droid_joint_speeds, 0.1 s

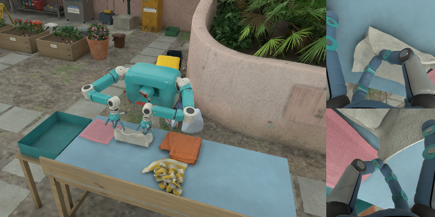R joints 68 43 -60 109 75 -96 76, 450 -153 935, 5 1 -100, 100 -1 5, 0, tips 0 -4 122, 75 0 122, 0 8 123, -78 0 121. L joints 70 38 -63 108 76 -92 -113, 438 90 933, 5 -5 -100, 97 -24 6, 0, tips 0 6 121, 75 0 122, 0 -7 120, -76 0 122. Torso joints 461. Base. Camera 1790 622 2095, -81 -24 -54, -32 95 5

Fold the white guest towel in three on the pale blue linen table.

[-0.07, 0.09, 0.00, 0.40, -0.07, -0.04, 0.23, 1.00, 0.000, 0.000, 0.000, 0.000, 0.000, 0.000, 0.000, 0.000, 0.000, 0.000, 0.000, 0.000, -0.03, 0.05, -0.03, 0.37, -0.09, -0.02, 0.11, 1.00, 0.000, 0.000, 0.000, 0.000, 0.000, 0.000, 0.000, 0.000, 0.000, 0.000, 0.000, 0.000, 0.000, 0.000, 0.000, 0.00]
